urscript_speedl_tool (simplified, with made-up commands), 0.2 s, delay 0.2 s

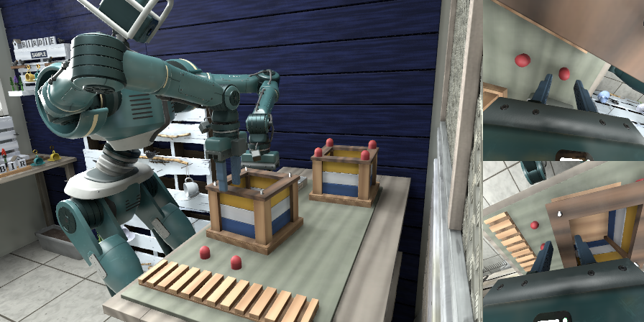R -46 282 824, 0 100 0, 57 0 82, 43. L 41 386 1048, 0 100 0, -93 0 37, 43. Base. Camera 451, -2 27 96, 100 6 0

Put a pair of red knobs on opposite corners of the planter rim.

right: speedl(in_tool([-0.092, -0.184, 0.036, -0.01, -0.01, -1.62]), a=5)
right: rq_move(156)
left: speedl(in_tool([0.000, 0.000, 0.000, 0.00, 0.00, 0.00]), a=5)
left: rq_move(155)
set_base([0.000, 0.000, 0.00])
